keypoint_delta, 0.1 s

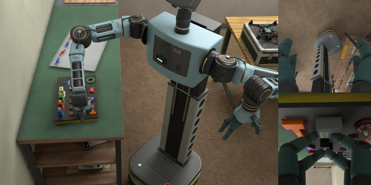R -256 1141 1065, -8 82 57, -99 -1 -13, 19, tips 18 -17 130, 19 18 131, -19 7 127, -19 -6 127. L 406 873 706, 0 100 0, -98 0 -21, 112, tips 19 66 131, 19 -66 131, -19 -66 131, -19 66 131. Base. Camera 2046, 2 70 72, 100 -3 0

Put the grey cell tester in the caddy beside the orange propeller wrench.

R500500499486501499515501503t500510496i500483494m500497498r500503499 L500500500 B500500500
